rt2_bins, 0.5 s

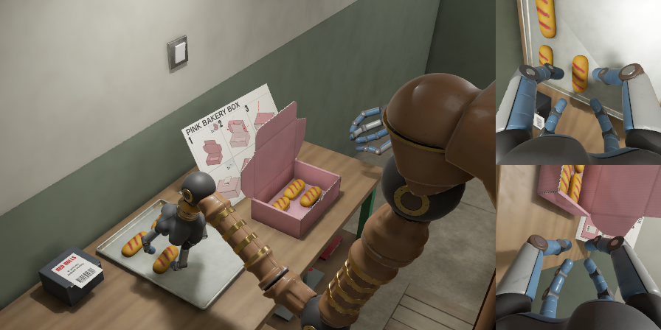R 723 -299 1001, 57 60 -56, 79 -20 58, 42, tips 0 -31 179, 30 0 179, 0 30 179, -30 0 179. L 680 431 922, 39 15 -91, -16 -96 -23, 80, tips 0 49 179, 50 0 179, 0 -50 179, -49 0 179. Base. Camera -320 846 1936, 68 -46 -57, -56 -83 0

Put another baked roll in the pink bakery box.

0 128 128 128 128 128 128 200 128 128 128 128 128 128 128 128 128 128 128 128 141 131 115 114 165 127 145 128 130 128 130 128 128 128 126 128 125 128 128 128 128 128
